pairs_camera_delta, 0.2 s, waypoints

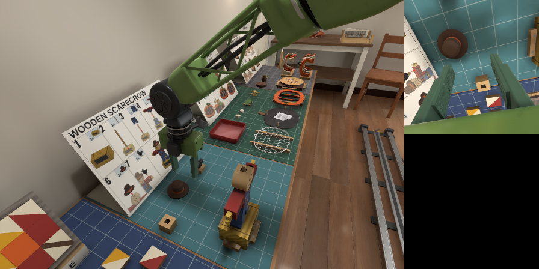R -50 110 636, 5 83 56, 89 21 -40, 56. Camera 555, -5 -83 -56

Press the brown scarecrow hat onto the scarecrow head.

position x=-22 y=+22 z=+39 rotation rx=+0.2 ry=-0.2 rz=+0.3
